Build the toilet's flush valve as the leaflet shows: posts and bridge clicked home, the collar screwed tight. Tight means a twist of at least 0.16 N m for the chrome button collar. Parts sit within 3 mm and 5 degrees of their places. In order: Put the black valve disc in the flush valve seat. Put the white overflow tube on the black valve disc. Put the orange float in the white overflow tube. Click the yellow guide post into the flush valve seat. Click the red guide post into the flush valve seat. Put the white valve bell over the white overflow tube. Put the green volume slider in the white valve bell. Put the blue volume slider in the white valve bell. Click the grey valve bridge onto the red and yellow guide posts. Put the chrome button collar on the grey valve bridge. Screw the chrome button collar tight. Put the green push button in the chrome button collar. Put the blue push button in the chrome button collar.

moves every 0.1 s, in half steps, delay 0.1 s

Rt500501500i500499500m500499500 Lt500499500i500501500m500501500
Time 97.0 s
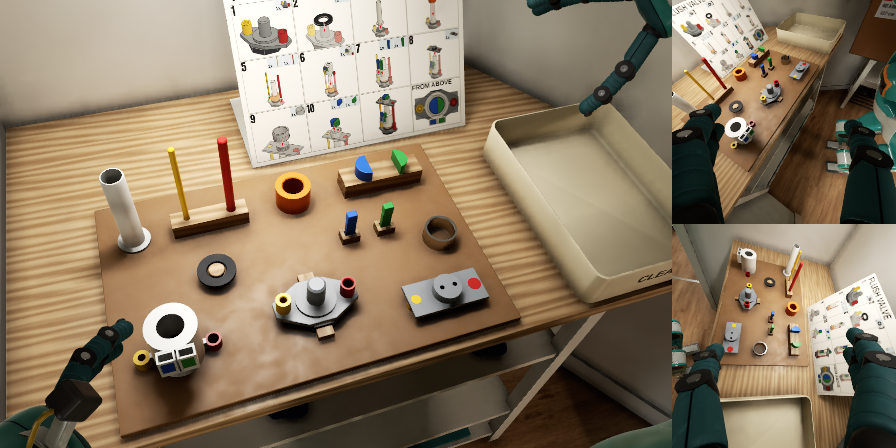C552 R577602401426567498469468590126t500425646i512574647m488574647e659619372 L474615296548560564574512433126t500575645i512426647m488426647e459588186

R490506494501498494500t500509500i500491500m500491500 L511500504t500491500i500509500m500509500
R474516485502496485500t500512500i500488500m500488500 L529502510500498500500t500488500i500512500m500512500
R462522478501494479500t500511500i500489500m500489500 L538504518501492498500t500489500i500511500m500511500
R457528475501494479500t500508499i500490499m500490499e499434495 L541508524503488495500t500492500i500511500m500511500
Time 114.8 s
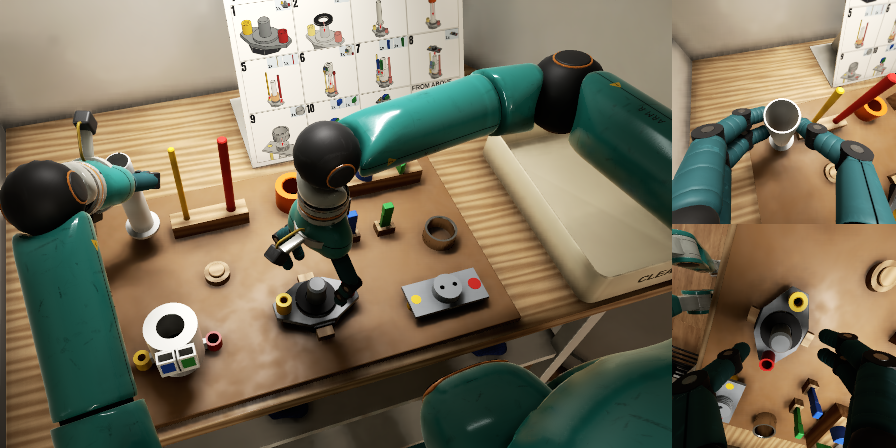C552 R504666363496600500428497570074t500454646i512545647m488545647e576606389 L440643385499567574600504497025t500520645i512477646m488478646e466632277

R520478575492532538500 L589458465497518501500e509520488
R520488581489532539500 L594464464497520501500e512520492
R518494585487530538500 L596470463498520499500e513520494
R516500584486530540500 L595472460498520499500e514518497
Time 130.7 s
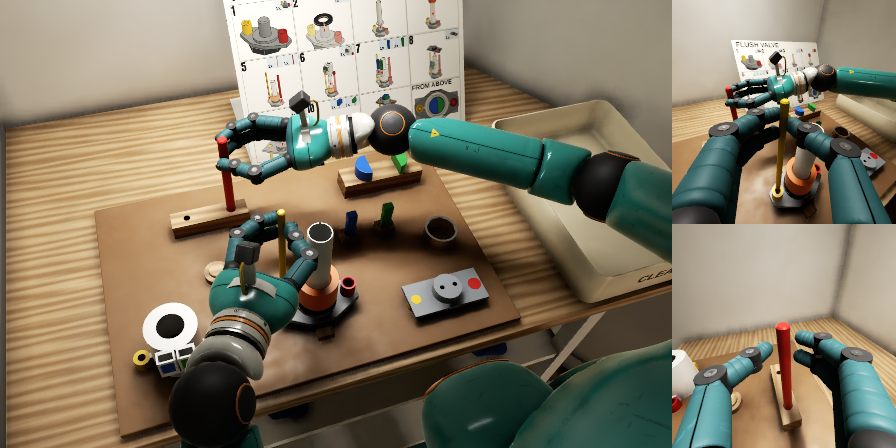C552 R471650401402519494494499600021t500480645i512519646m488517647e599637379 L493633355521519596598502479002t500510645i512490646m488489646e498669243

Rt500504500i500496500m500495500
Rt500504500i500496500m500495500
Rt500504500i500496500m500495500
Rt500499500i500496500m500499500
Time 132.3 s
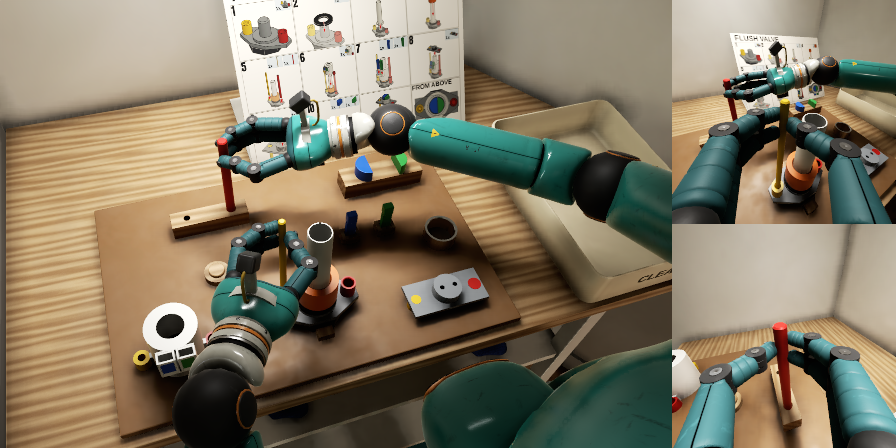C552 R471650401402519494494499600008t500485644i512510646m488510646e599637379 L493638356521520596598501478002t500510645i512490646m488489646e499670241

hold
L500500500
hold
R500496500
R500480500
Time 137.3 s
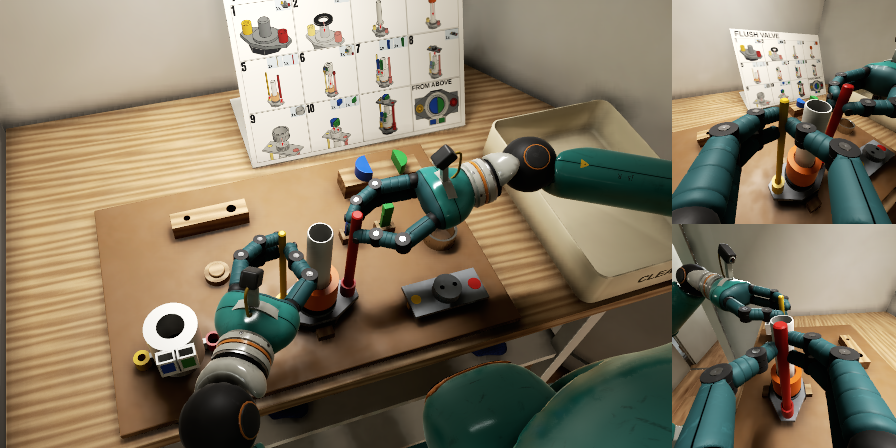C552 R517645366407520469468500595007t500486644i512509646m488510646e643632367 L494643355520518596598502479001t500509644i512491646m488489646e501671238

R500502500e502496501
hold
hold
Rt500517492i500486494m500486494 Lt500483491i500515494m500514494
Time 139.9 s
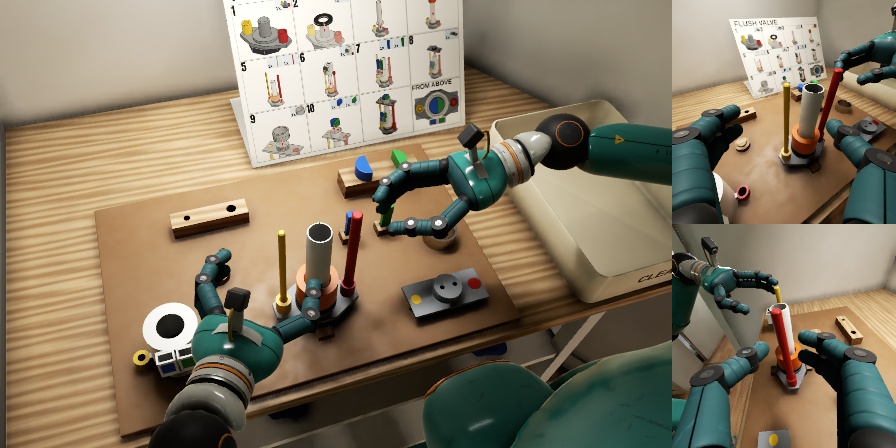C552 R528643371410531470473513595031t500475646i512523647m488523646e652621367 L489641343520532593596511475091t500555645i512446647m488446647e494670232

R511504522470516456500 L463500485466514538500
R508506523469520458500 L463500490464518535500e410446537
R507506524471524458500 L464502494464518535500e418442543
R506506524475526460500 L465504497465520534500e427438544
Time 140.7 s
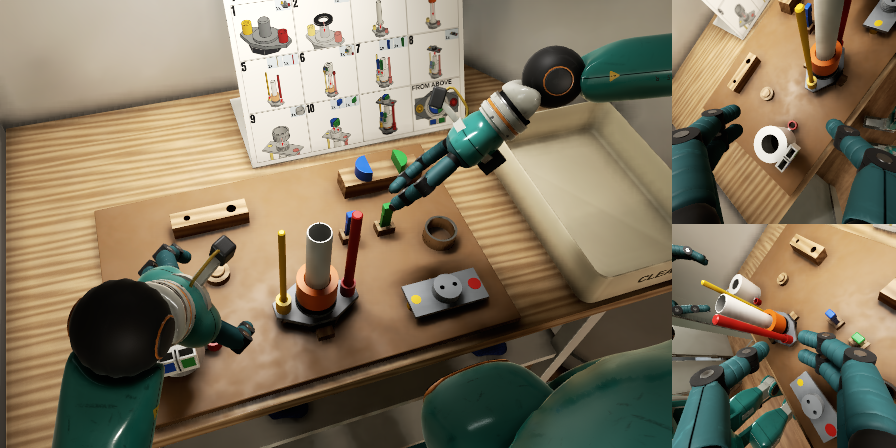C552 R532647381433571478529552580031t500475646i512523647m488523646e643587380 L473645339510582557571534438091t500555645i512446647m488446647e459646248

R499510523483536461500 L466512504463528524500e443400531
R500512522485538462500 L469516503461530521500e456404534
R498512521487540463500 L468518505463530518500e471408540
R498514521487540463500 L472526506462530515500e485420543
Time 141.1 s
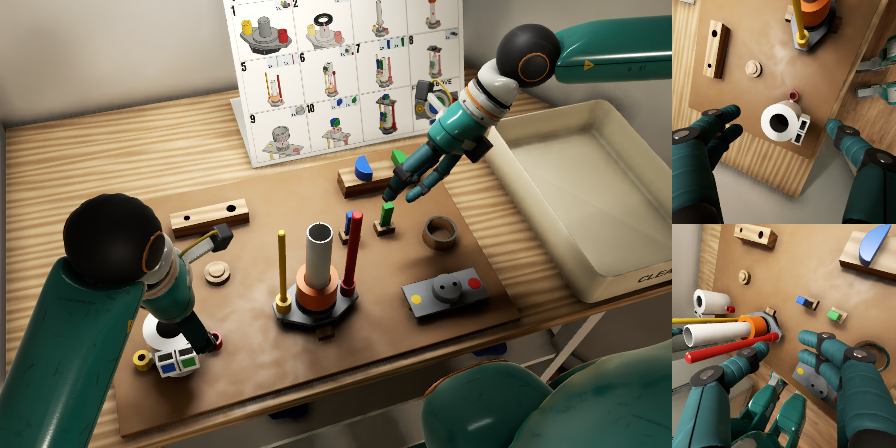C552 R532649386450585485563548561031t500475646i512523647m488523646e636588384 L465649339503596528549523416091t500555645i512446647m488446647e447625255

R498514521491542464500 L476532506463530513500e495426550
R498518521492542465500 L483538504470522510500e502448539
R496518520496542466500 L492536503483512504500e505476521
R497518518498544467500 L499528502493506502500
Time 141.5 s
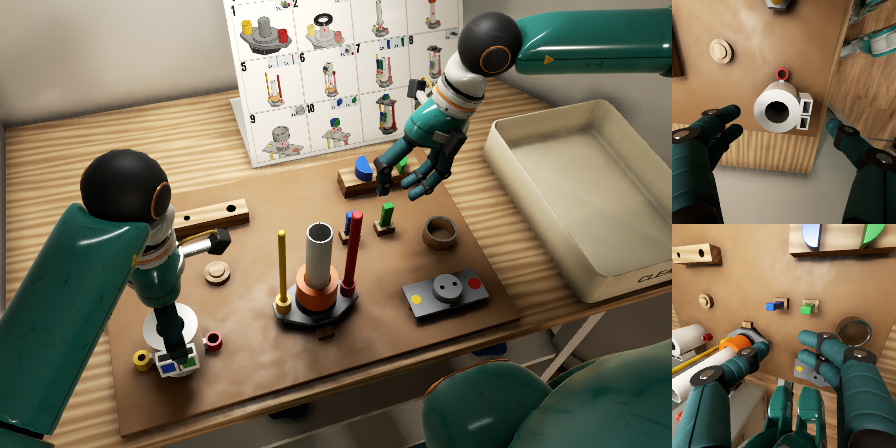C552 R532653391471595491589531533031t500475646i512523647m488523646e625592389 L459656339497600503531504405091t500555645i512446647m488446647e445610265

R495520517502546468500 L500514500
R496526516504544469500
R497530514505542472500
R496532509504534478500
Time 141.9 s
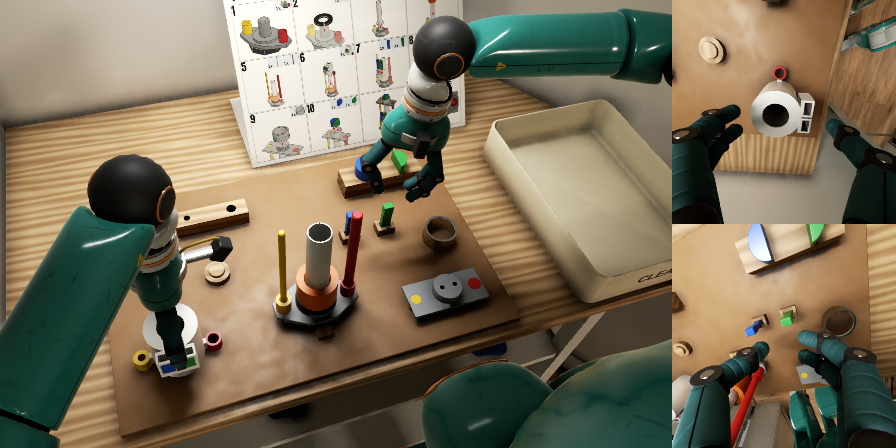C552 R532658395492600498600508501031t500475646i512523647m488523646e613595392 L459659339497600502530502405091t500555645i512446647m488446647e446609266

R499534504503520486500
R500526500502508494500
R500512500
hold
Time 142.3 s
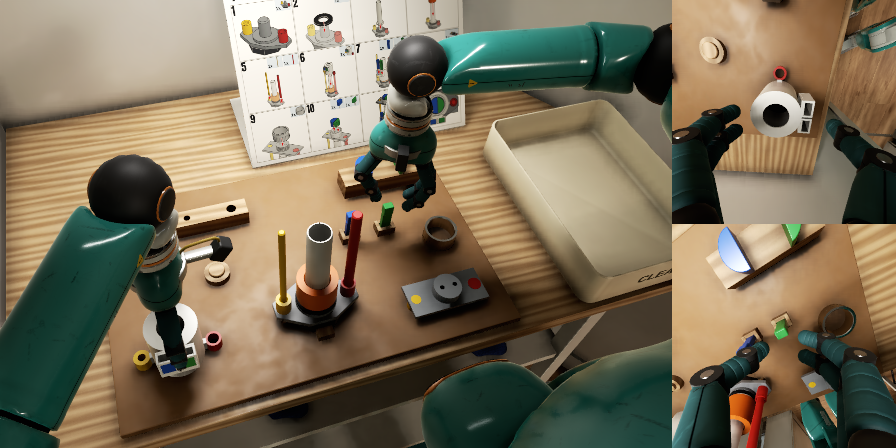C552 R532664396501600501599499488031t500475646i512523647m488523646e606599393 L459659339497600502530503405091t500555645i512446647m488446647e446609266

R500502500500500500500
hold
R500508500t500509500i500492500m500492500 L500506500t500494500i500505500m500504500
R497520501499500502500t500512500i500488500m500489500 L498518499
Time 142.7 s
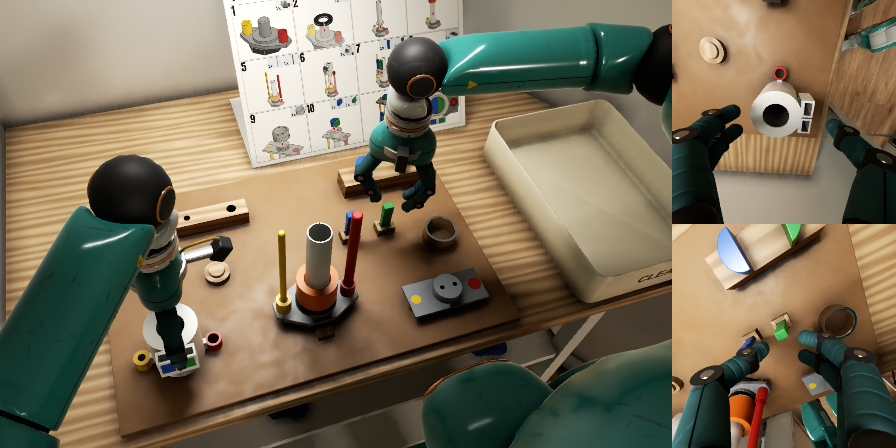C552 R532665396501600501599499488030t500476646i512523647m488523646e606599392 L459659339497600502530503405091t500555645i512446647m488446647e446609266

R497528501t500512500m500489500 L496528500499502497500m500504500
R497530501499502502500t500504499i500497499m500497499 L493530502i500505500m500505500
R497522501499502502500t500503500i500497500m500498500 L496528500i500505500
R500512500t500503499i500497499m500499500 L498526499t500499500i500505500m500505500
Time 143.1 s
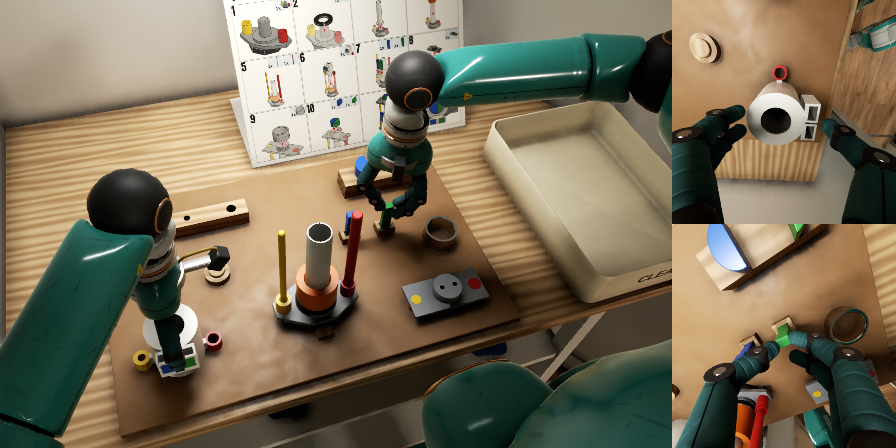C552 R531670397500600500599500487011t500486646i512514647m488513646e605602392 L458665339498600501529502404080t500549645i512452647m488452647e446611266

Rt500507497i500493498m500495499 L498520499499502497500t500497500i500501500m500499500
Rt500508497i500492497 Li500499500m500499500
Rt500508497m500495498 L498502499500500500500t500498500i500503500m500503500
Rt500508497i500490497 L500500500t500495500i500507500m500507500
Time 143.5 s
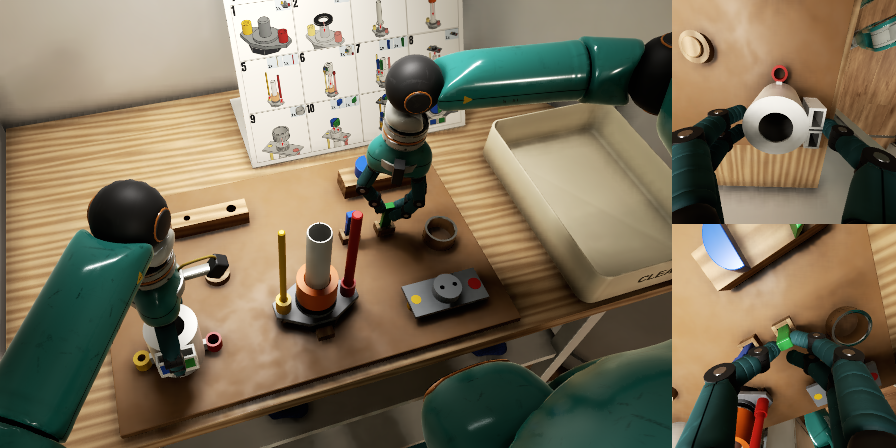C552 R531671396500600500599500487007t500488645i512514647m488509645e605602392 L458668339499600501528501404078t500548645i512453647m488452647e447613266

Rt500508497i500489496m500497499 Lt500491500i500511500m500510500
Rt500509497i500488496m500497499 Lt500490500
Lt500488500i500510500m500509500
L500490500t500481499i500514499m500514499
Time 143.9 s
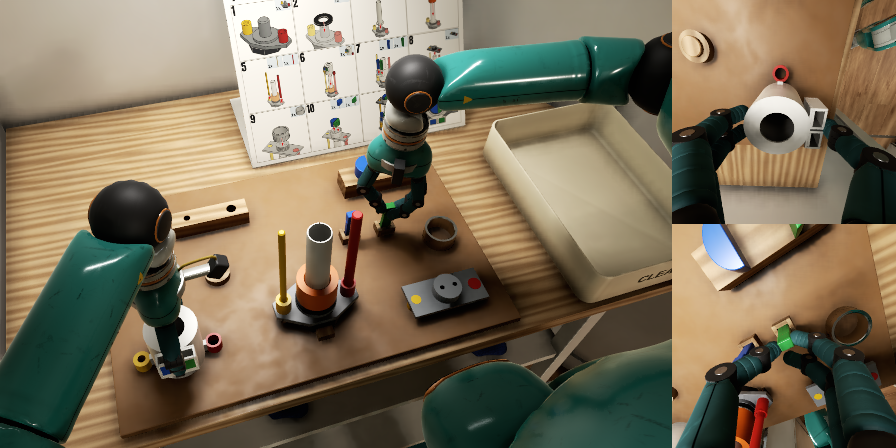C552 R531671397500600500599500487004t500489645i512515647m488506644e605602392 L458668339499600501528501404075t500548645i512456647m488455647e447613266

L500470500t500476497i500518498m500517498
L501442503i500519498m500518498
L504418501t500476497i500520498m500519498
Rt500506497i500489496m500501500 L509404504e491436512
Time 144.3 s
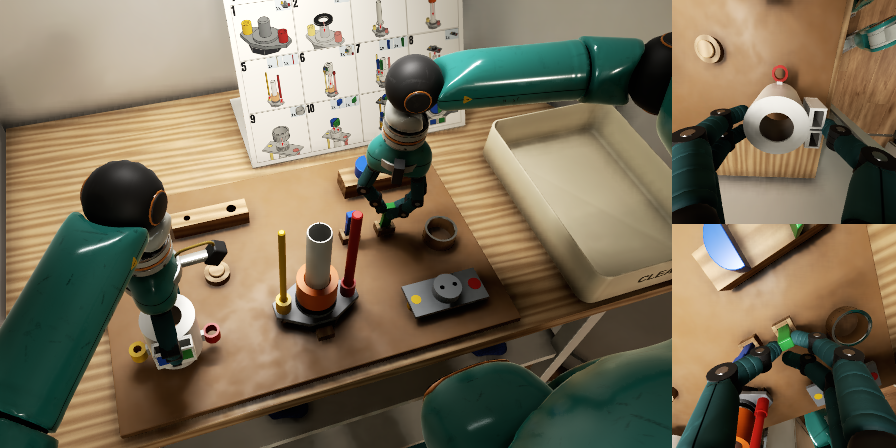C552 R531671397500600500599501487004t500490645i512515647m488505644e605602392 L458659340499600501529501404074t500547645i512456647m488455647e446610266

L515396506e492418514
L520396508e498412516
Rt500507497i500487495 L527398513e505410519
Ri500486495m500499500 L536402517e514418525
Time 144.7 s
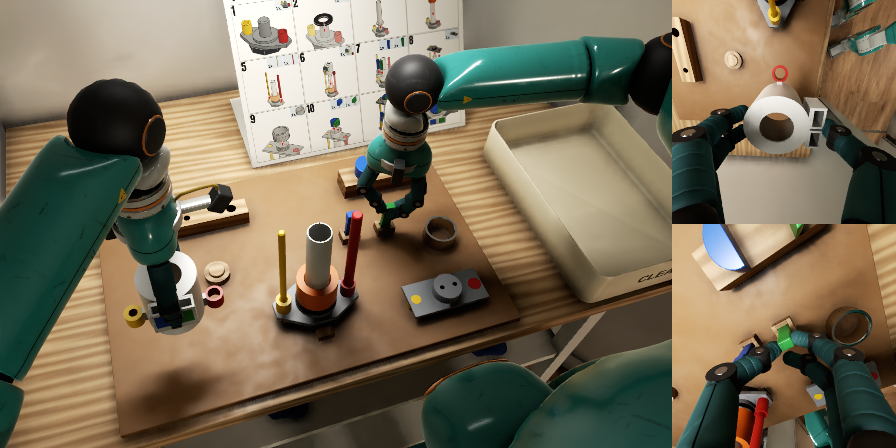C552 R531671397500600500599500487004t500489645i512515647m488506644e605602392 L462637341499600501529501404074t500547646i512456647m488455647e444594269

L546406518e522420526
L556414522500502500500e531426531
L564420528e540428535
L574434530e547442540
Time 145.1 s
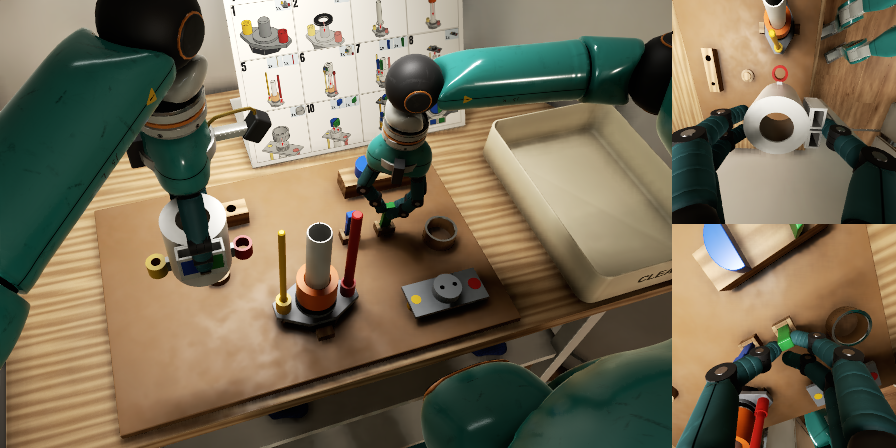C552 R531671397500600500599500487004t500489645i512515647m488505644e605602392 L472617345499600501528501404074t500547646i512456647m488455647e449576275

L582444532e553456545
L589462535
L594480540
L587502537
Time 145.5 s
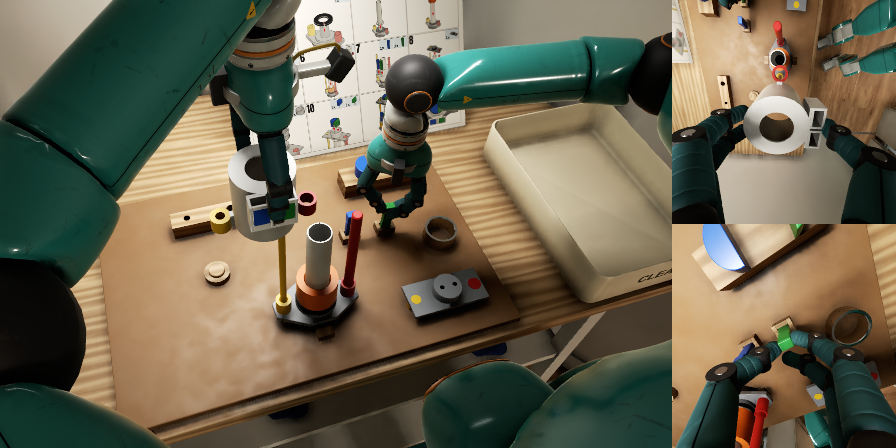C552 R531671397500600500599500487004t500489645i512515647m488505644e605602392 L491607353499600501528501404074t500547646i512456647m488455647e461565285

L572526529
L548540519
L520540508
L504528501
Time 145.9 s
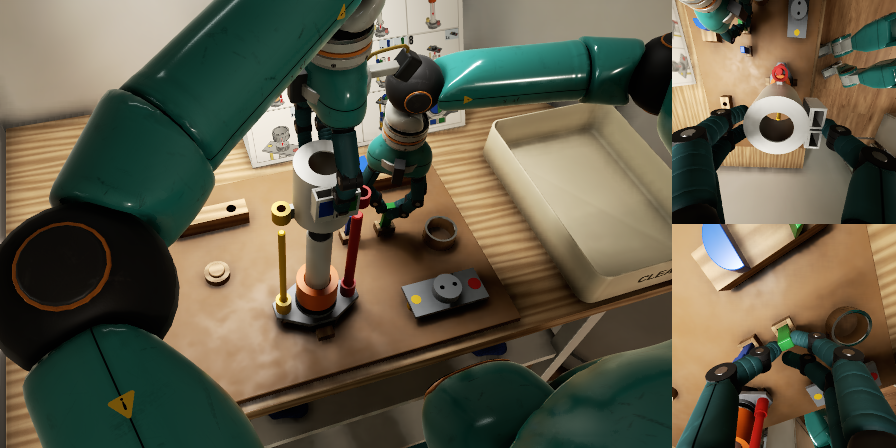C552 R531671397500600500599500487004t500489645i512515647m488505644e605602392 L505612359498600501529502404074t500547646i512456647m488455647e471567293

hold
L500502500
hold
hold
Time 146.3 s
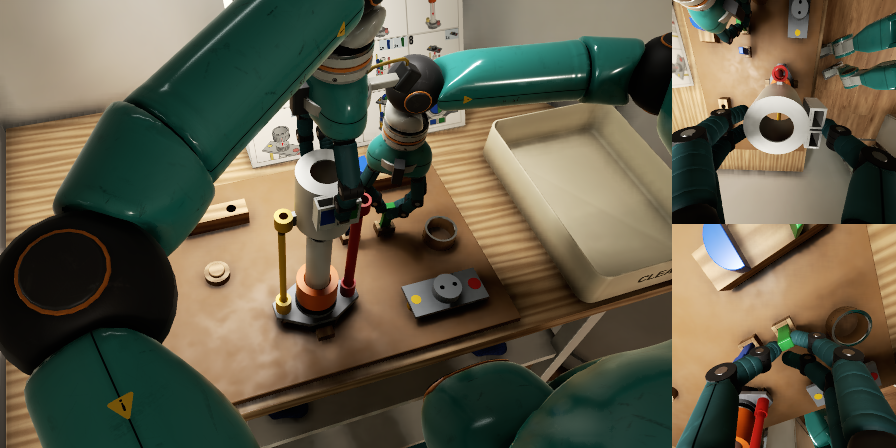C552 R531671397500600500599501487004t500489645i512515647m488505644e605602392 L505615359499600501528502404074t500547646i512456647m488455647e470569294

Ri500486494 L497504501
L495510502499500497500
L495514502
L497514501
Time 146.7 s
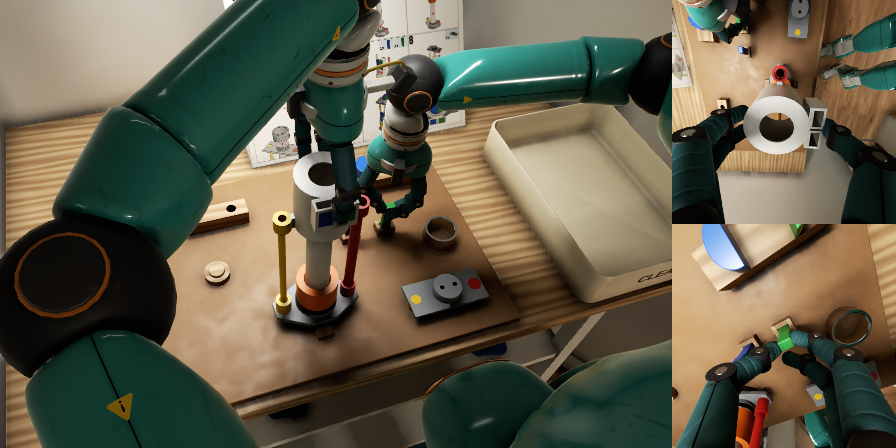C552 R531671397500600500599500487004t500489645i512515647m488505644e605602392 L504617359500600501528501404074t500547646i512456647m488455647e470569294

L497516501
L500516500
L500510500
L500504500
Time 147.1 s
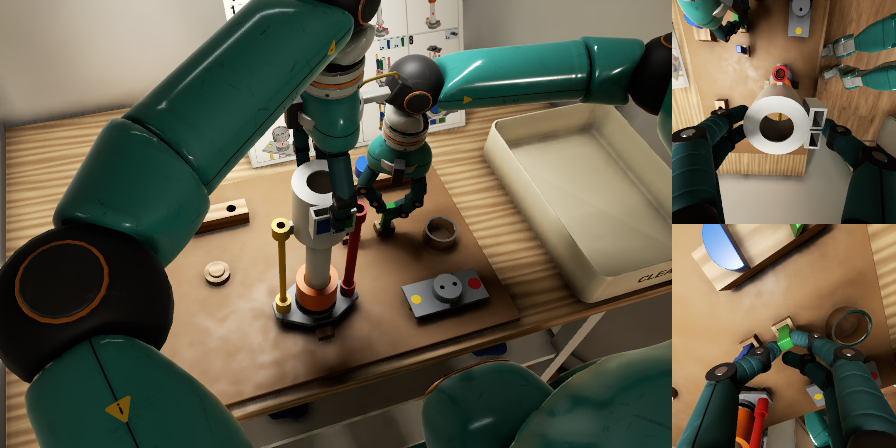C552 R531671397500600500599501487004t500489645i512515647m488505644e605602392 L504620359500600501528501404074t500547646i512456647m488455647e469571294

hold
hold
L500518500
L500540500
L500556500
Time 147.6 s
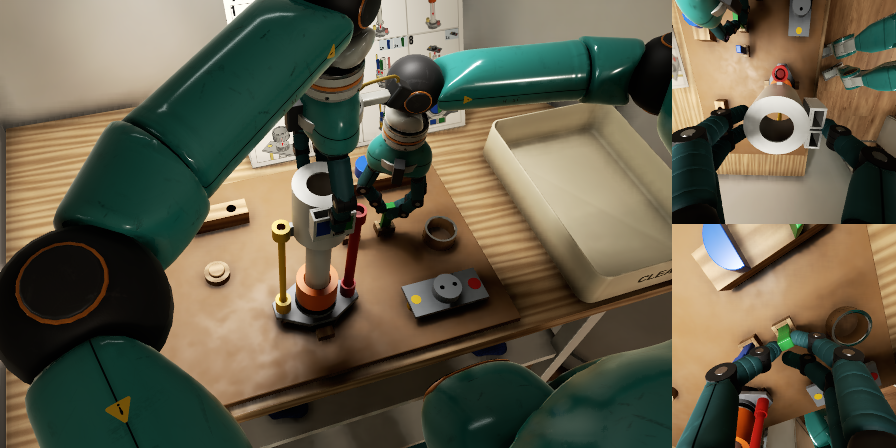C552 R531671397499600500599501487004t500489645i512515647m488505644e605602392 L504622359500600501528501404074t500547646i512456647m488455647e469573294

L499564502
L500568500
L500568500
Rt500506498i500485494 L500568500
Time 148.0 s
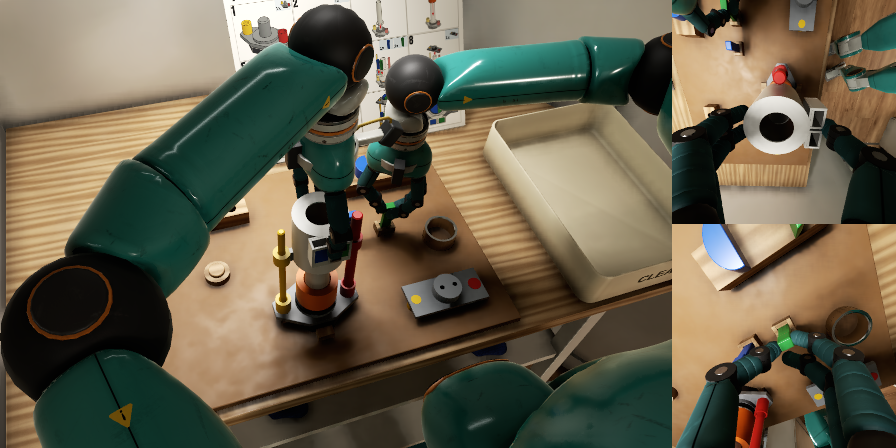C552 R531671397500600500599500487004t500489645i512515647m488505644e605602392 L504635359500600501528501404074t500547646i512456647m488455647e468580294

L500566500
L500564500
L500558500
L499542502
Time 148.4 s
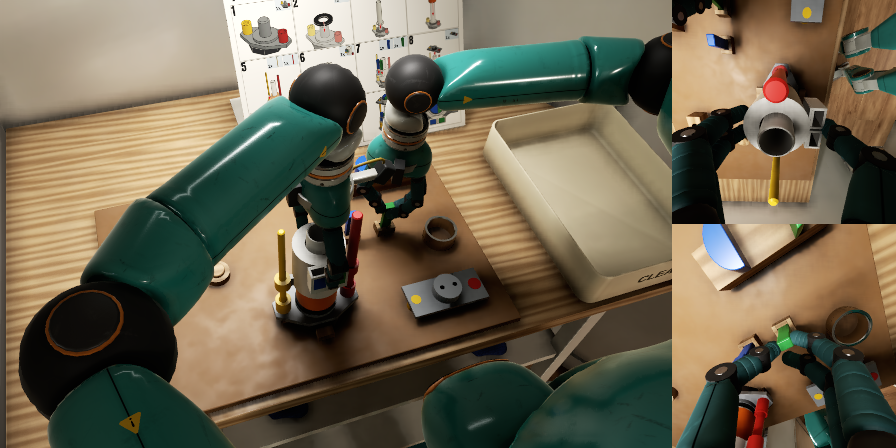C552 R531671397499600500599501487004t500488645i512514647m488505644e605602392 L504650359500600501528501404074t500547646i512456647m488455647e467588294

Ri500487494m500501500 L500526500
L500510500
Rt500505498i500488495 L500504500
Rt500506497i500487494
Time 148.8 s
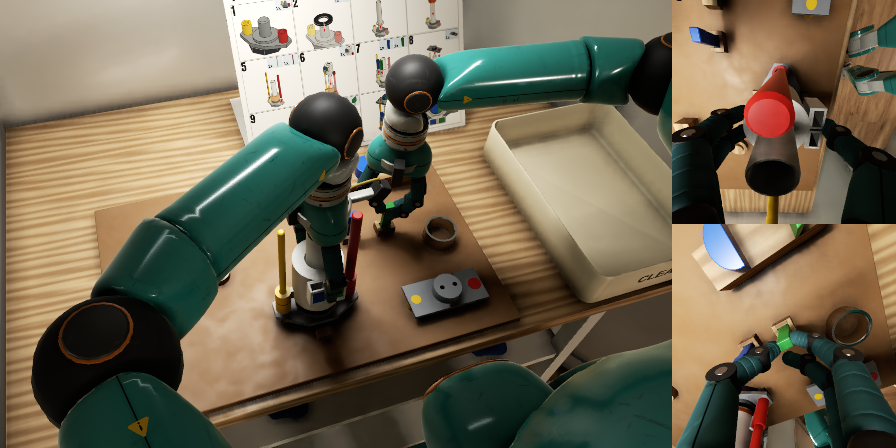C552 R531671397499600500599501487004t500488645i512514647m488505644e605602392 L504657359500600501528501404074t500547646i512456647m488455647e468592294

Rt500507497i500486494m500499500
Rt500508497 Lt500482498i500515499m500514499
Ri500486494 Lt500494500i500505500m500505500
Lt500501500i500499500m500499500
Lt500502500i500498500m500498500
Lt500503500i500497500m500497500
Lt500504500i500496500m500496500
Lt500507500i500492500m500493500
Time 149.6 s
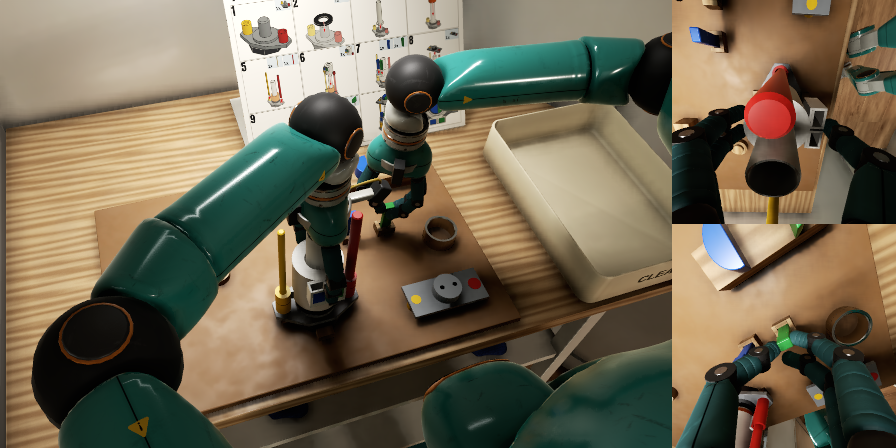C552 R531671397499600500599501487004t500488645i512514647m488505644e605602392 L504657359500600501528501404080t500550645i512453647m488452647e468592294

Lt500505500
hold
hold
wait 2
R500496500 L500496500
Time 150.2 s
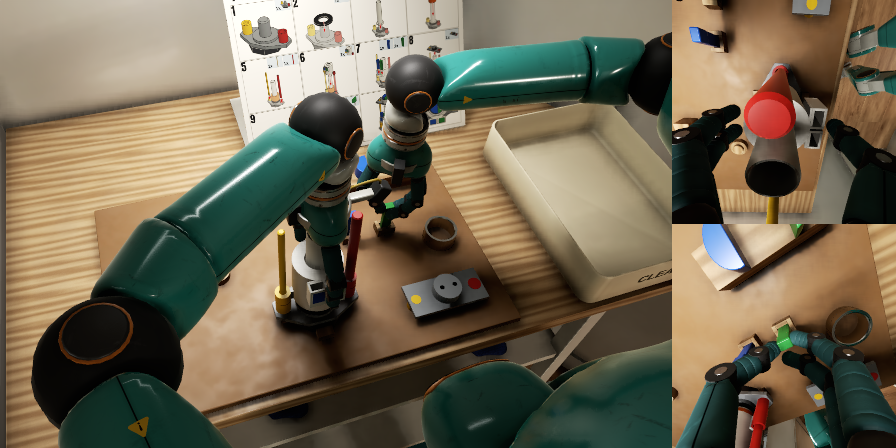C552 R531671396499600500599501487004t500488645i512514647m488505644e605602392 L504657359500600501528501404092t500556646i512446647m488446647e468592294

R500478500 L500478500
R500458500 L500456500
R499442497 L500440500500498500500
R496430490 L495432502501496496500
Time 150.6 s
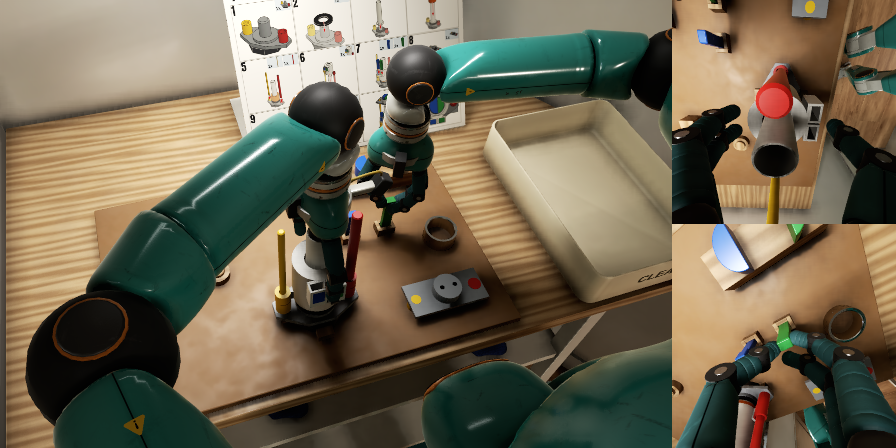C552 R531666397499600500599501487004t500488645i512514647m488505644e606600392 L504652359500600501528501404092t500556646i512446647m488446647e467589294

R489414478498498499500 L474430511511492483500
R484406466 L453434522521486468500
R475404454 L436446531525482458500
R473406448498500499500 L428458534524482456500
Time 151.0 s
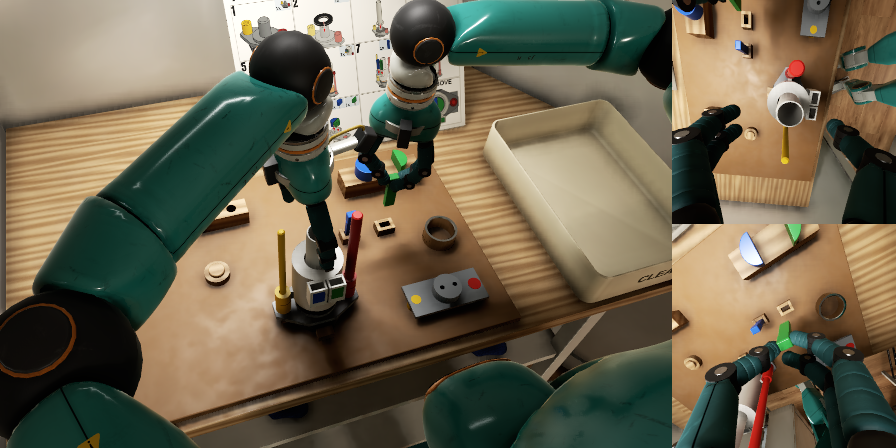C552 R529648392499600500599501487004t500488645i512514647m488505644e604593393 L499637362512599510535505406092t500556646i512446647m488446647e461584289

R473412444496500499500 L427468538522482455500
R471416439 L429472538523482453500
R466420433497498497500e446446496 L432480535521482452500
R463426430e444438490 L439486529520484456500
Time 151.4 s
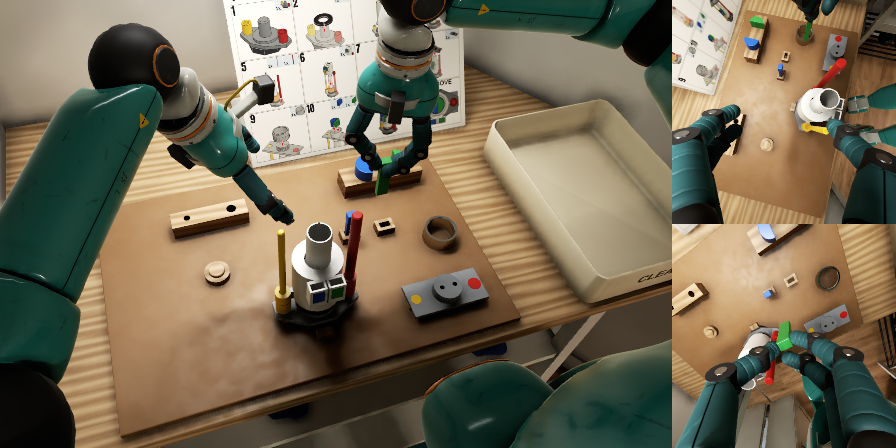C552 R523628379500600498599500487004t500488645i512514647m488505644e595585393 L484629371542586530549506413092t500556646i512446647m488446647e452591280

R460438422496500499500e441442485 L457490522515490467500
R460460417e438458484 L478494513509494478500
R462508422496500499500 L491500507504496489500
R468554435
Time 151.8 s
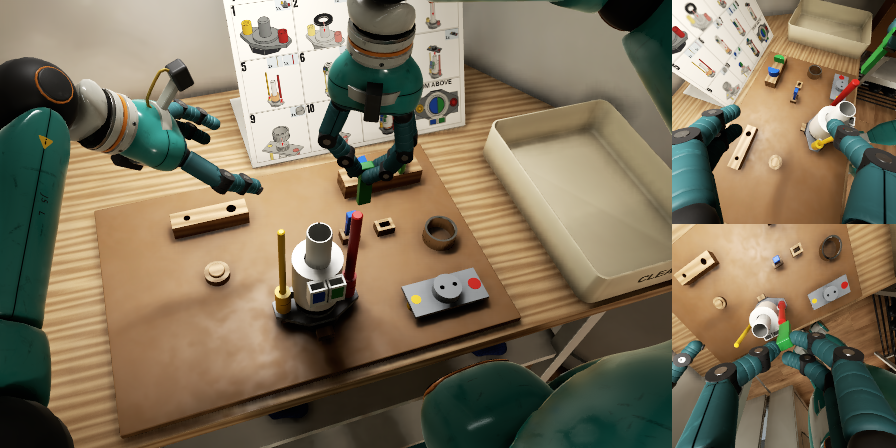C552 R514615362501600497599499488004t500488645i512514647m488505644e582573390 L475625376559568543557501418092t500556646i512446647m488446647e452598279

R479578460
R490584481497500501500
R498568493
R501546498
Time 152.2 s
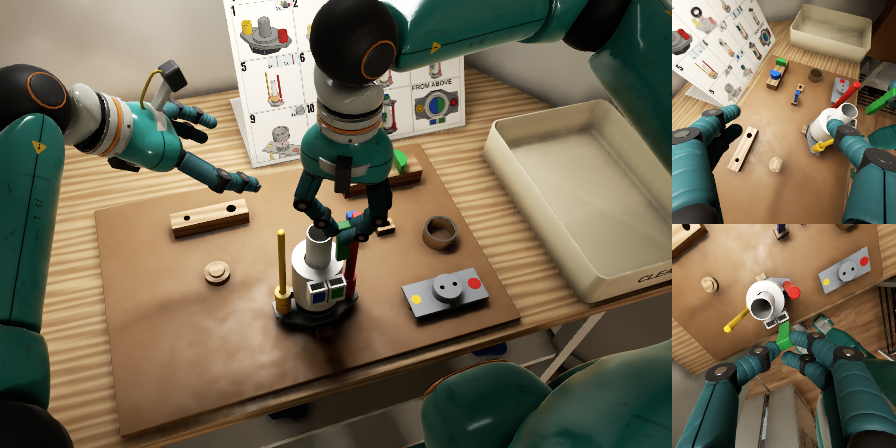C552 R509630352502600495599497488004t500488645i512514647m488505644e574581390 L474626376560567544558501419092t500556646i512446647m488446647e452599278

R500524500
hold
hold
hold
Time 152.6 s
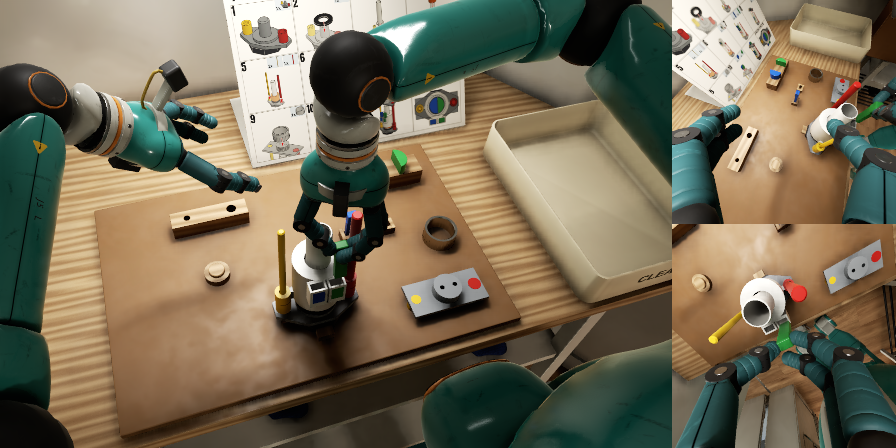C552 R509636352502600495599498488004t500488645i512514647m488505644e574584390 L474625376560567544558501419092t500556646i512446647m488446647e452599278

Le504508501
L503502499e509524506
Le513534510
L500502500498500499500e519536512
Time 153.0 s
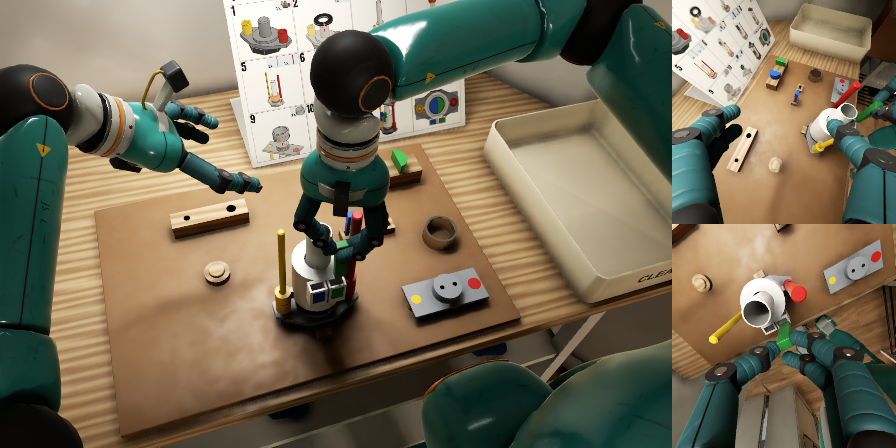C552 R509636352502600495599498488004t500488645i512514647m488505644e574584390 L474626376560567544558501419092t500556646i512446647m488446647e452601279

Le520532514
L501502498e523532513
L501502498e525530514
Le528526516
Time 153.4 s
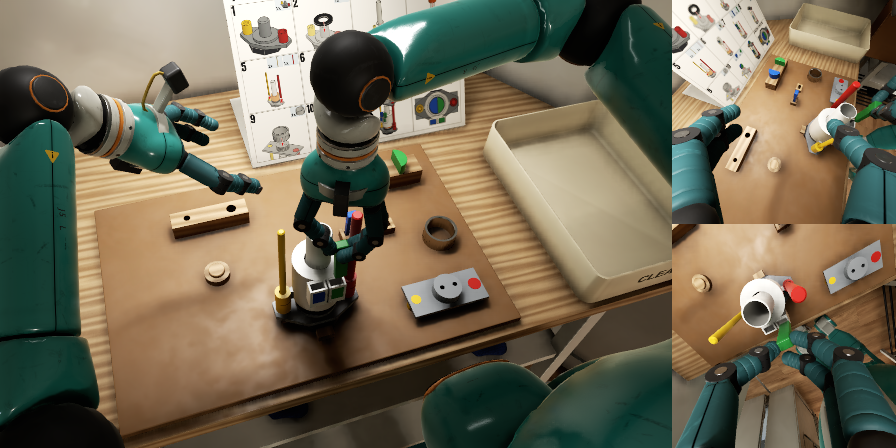C552 R509636352502600495599498488004t500488645i512514647m488505644e574584390 L474625376560567543558501419092t500556646i512446647m488446647e457609282

Le529524518
L502502501e529522518
L503502499500502500500e531520519
L503502499e533516520
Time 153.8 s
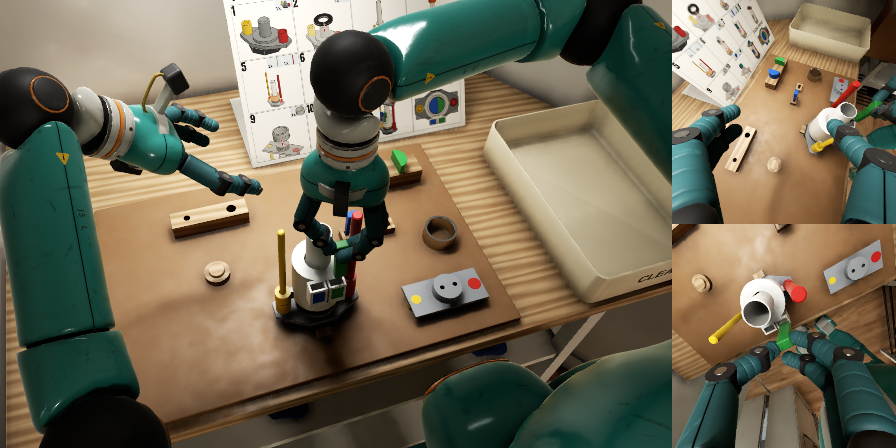C552 R509636352502600495599498488004t500488645i512514647m488505644e574584390 L474626376560567544558501419092t500556646i512446647m488446647e463614285

Le529512518
L502502501498500499500
hold
hold
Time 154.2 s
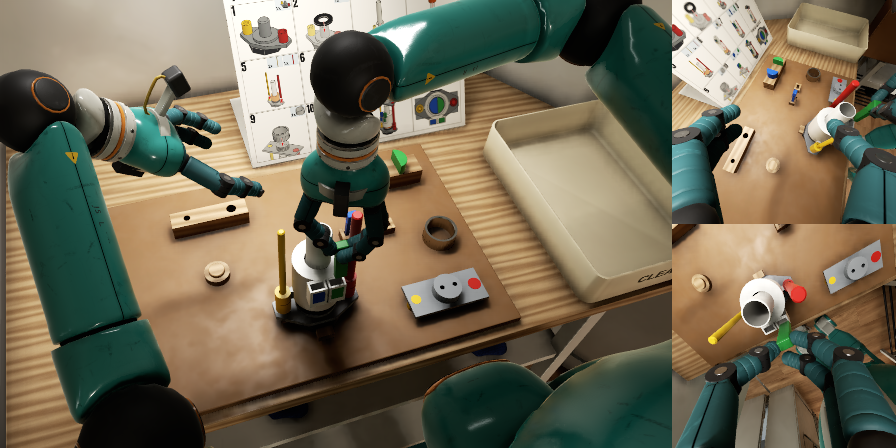C552 R509636352502600495599498488004t500488645i512514647m488505644e574584390 L474626376560567543558500419092t500556646i512446647m488446647e469617289

hold
hold
R498506499501500503500
R498510499
R499512497503500503500
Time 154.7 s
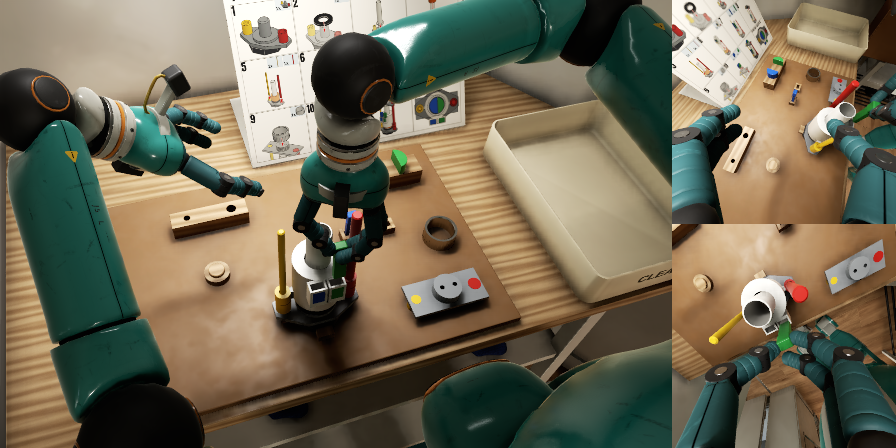C552 R509637352500600495599499488004t500488645i512514647m488505644e574584390 L474626376560567543558501419092t500556646i512446647m488446647e469616289

R499514497502500505500
R498518499
R500518500
R500512500
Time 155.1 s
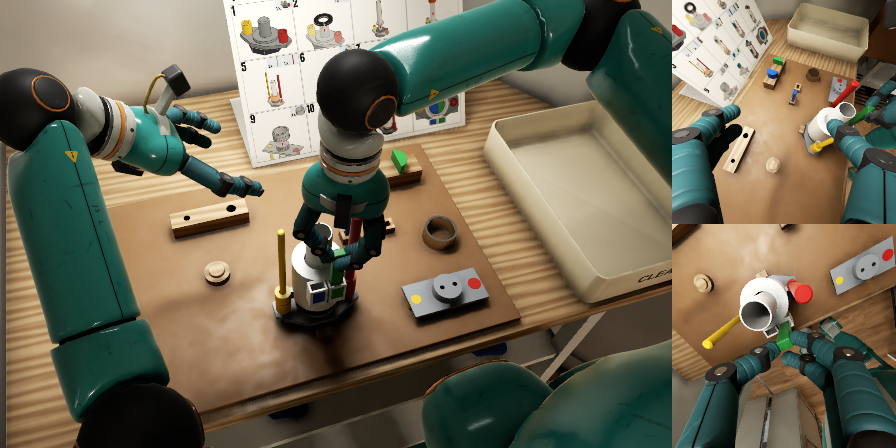C552 R509640352498600496599501488004t500488645i512514647m488505644e575586390 L474626376560567543558501419092t500556646i512446647m488446647e468616289

hold
hold
hold
R501518498504502501500
R499534497508502501500
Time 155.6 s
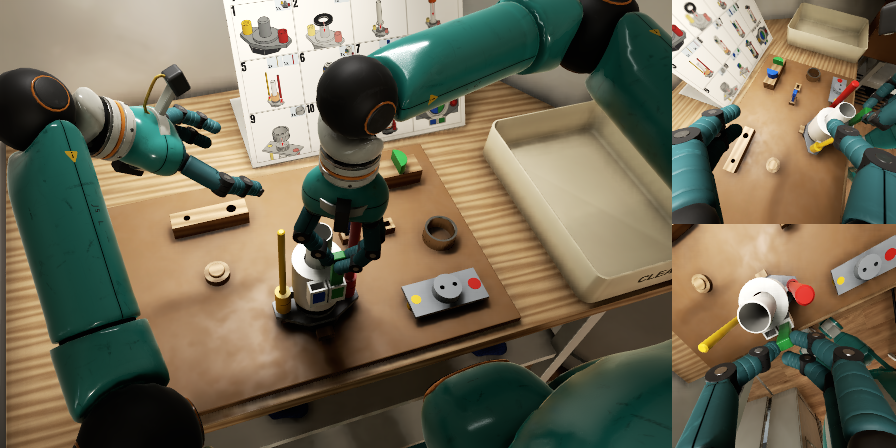C552 R509641352498600496599501488004t500488645i512514647m488505644e575587390 L474626376560567543558501419092t500556646i512446647m488446647e468616289

R499532497506500500500 L500500500
R500522500
R502512501502500501500
hold
